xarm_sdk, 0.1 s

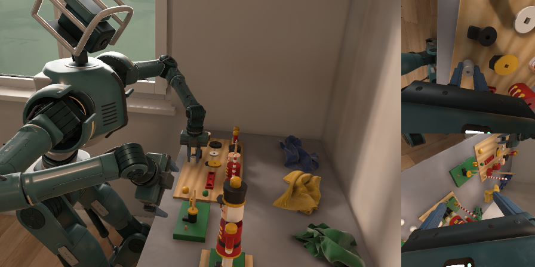R 356 -284 978, 26 63 -73, 10 73 67, 110. L 355 284 767, 0 0 -100, 100 0 0, 24. Base. Camera 500 -1062 1501, -8 91 -41, 99 11 5
right.set_servo_cartesian([356.1, -283.6, 978.0, 137.2, 7.5, 165.6])
right.set_gripper_position(850)
left.set_servo_cartesian([355.1, 283.5, 767.3, 179.9, 0.1, 90.1])
left.set_gripper_position(186)
base.move(0.0, 0.0, 0.0)

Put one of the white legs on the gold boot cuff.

right.set_servo_cartesian([356.1, -283.7, 978.2, 137.2, 7.5, 165.5])
left.set_servo_cartesian([355.5, 280.5, 772.7, 179.8, 0.2, 90.1])
left.set_gripper_position(129)
base.move(-0.1, 0.1, 0.0)
